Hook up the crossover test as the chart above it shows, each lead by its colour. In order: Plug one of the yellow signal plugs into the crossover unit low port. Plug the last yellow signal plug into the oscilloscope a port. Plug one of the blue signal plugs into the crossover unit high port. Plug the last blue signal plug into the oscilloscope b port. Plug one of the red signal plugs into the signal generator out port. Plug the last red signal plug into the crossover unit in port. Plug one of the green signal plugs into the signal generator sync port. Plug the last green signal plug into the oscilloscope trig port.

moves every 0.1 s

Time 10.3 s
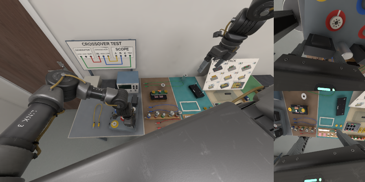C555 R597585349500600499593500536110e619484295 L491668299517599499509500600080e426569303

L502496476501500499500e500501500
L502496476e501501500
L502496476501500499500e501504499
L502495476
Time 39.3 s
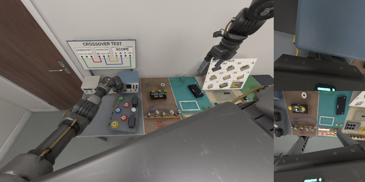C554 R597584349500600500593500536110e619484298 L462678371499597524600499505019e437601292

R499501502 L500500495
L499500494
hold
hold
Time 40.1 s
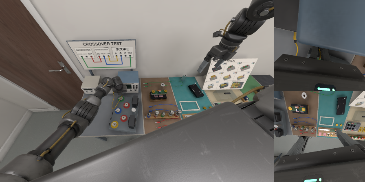C555 R597584349500600500593500536110e619484297 L462678369499597523600500506011e436603291

hold
L500500500500501500500
R500500500 L500500501
L501500507
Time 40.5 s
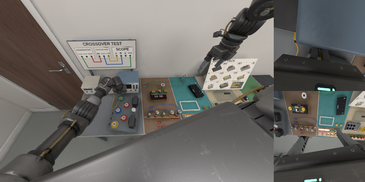C555 R597584349500600500593500536110e619484298 L463678369499597523600500505011e437602291

L500500513
L500499519
L499499524
L499499521e519476513
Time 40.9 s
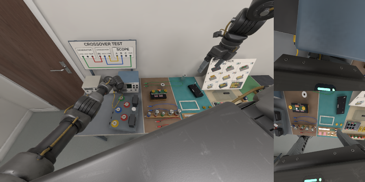C554 R597583350500600501593500536110e619484302 L463678375499597524600500504011e441598299

L499499520499499500500e514483509
R501507514 L500499521500499500500e505493504
R500506513 L500507509498500500500 B500500500
L500506508498500500500 B500500500
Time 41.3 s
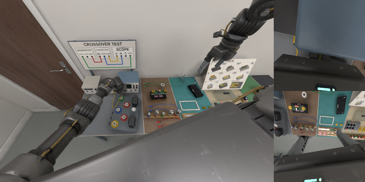C554 R597583350500600501593500536110e619484300 L462679374499596527600500505011e438601295

R499503508 B499500501
R498503510 L500505508
R498503511
hold
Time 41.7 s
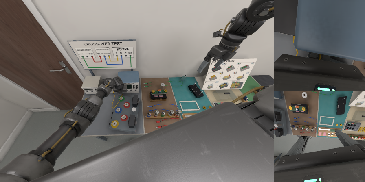C554 R597583350500600500593500536110e619484299 L463679373498596528600500505011e438602292

R501502504 L500503504499500500500
hold
hold
hold
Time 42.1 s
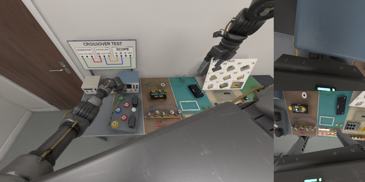C554 R597584350500600500593500536110e619484298 L463679373498596528600501505011e438603291

hold
L500502502
L500502501
L500502500
